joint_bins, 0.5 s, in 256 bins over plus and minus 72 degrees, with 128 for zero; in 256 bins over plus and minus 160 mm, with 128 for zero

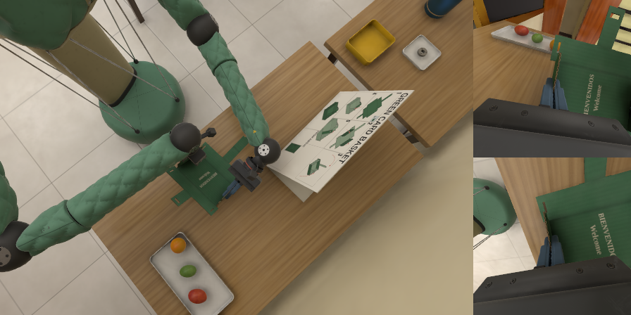R joints 60 47 -83 115 -116 91 -7, 634 -189 833, -3 -11 -99, 97 -25 0, 1. L joints 40 0 -40 64 -89 72 -77, 815 -246 843, -22 -91 -35, -97 24 0, 1. Torso joints 756. Camera 847 -243 1759, -7 14 -99, 87 50 0

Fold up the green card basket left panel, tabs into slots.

119 142 135 133 131 93 117 0 137 131 111 133 106 126 150 1 128
